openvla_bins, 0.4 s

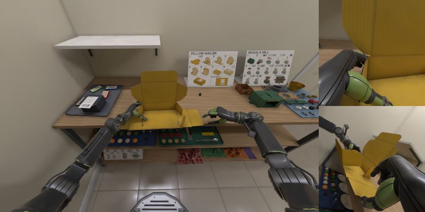R 289 82 638, -68 36 64, -67 -66 -34, 33, tips 15 14 125, 15 79 125, 6 44 74, -10 40 66, -22 39 59. L -104 35 713, 71 19 68, 14 90 -40, 96, tips 26 13 123, 21 -106 124, 4 -106 125, -13 -107 122, -28 -104 103. Base. Head 0 43. Camera 542, 0 -73 -68

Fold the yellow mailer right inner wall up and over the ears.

99 145 141 128 128 128 87 128 128 128 128 128 128 128 128 128 128 128 128 128 128 128 128 128 128 128 128 128 255 128 129 128 128 128 128 128 128 128 128 128 128 128 128 128 128 128 128 128 128
